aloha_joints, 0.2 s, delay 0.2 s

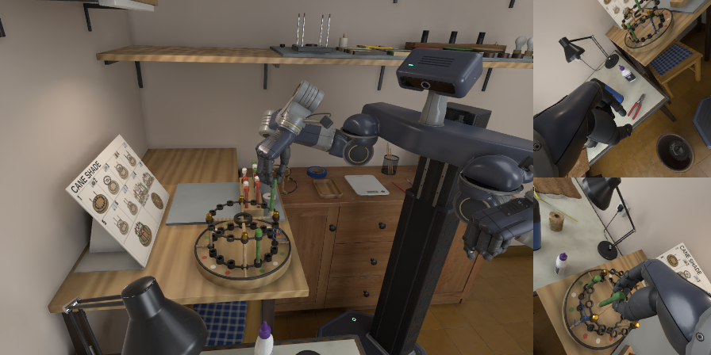R joints 38 103 -53 99 78 -103 52, 477 -127 263, 0 0 -100, 99 11 0, 11, tips 15 34 125, 25 59 126, 6 60 125, -10 43 56, -22 42 51. L joints 101 83 -30 121 126 -105 0, 248 300 231, 0 -1 -100, -82 57 0, 7, tips 15 -31 125, 15 -62 125, 6 -44 74, -10 -41 66, -21 -39 59. Torso joints 558. Base. Camera 892 497 639, -48 -76 -44, -85 52 3
[1.765, 1.456, -0.521, 2.118, 2.198, -1.841, -0.004, 0.07, 0.015, -0.031, 0.125, 0.015, -0.062, 0.125, 0.006, -0.044, 0.074, -0.010, -0.041, 0.066, -0.021, -0.039, 0.059, 0.668, 1.805, -0.930, 1.734, 1.361, -1.794, 0.912, 0.11, 0.015, 0.034, 0.125, 0.025, 0.059, 0.126, 0.006, 0.060, 0.125, -0.010, 0.043, 0.056, -0.022, 0.042, 0.051, 0.558, 0.000, 0.000, 0.000]

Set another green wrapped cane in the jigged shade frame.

[1.766, 1.454, -0.522, 2.119, 2.197, -1.841, -0.005, 0.07, 0.015, -0.032, 0.125, 0.015, -0.063, 0.125, 0.006, -0.044, 0.075, -0.010, -0.041, 0.066, -0.021, -0.039, 0.059, 0.645, 1.830, -0.981, 1.737, 1.371, -1.754, 0.958, 0.00, 0.018, 0.049, 0.121, 0.022, 0.049, 0.123, 0.006, 0.054, 0.122, -0.010, 0.042, 0.056, -0.021, 0.041, 0.051, 0.558, 0.000, 0.000, 0.000]
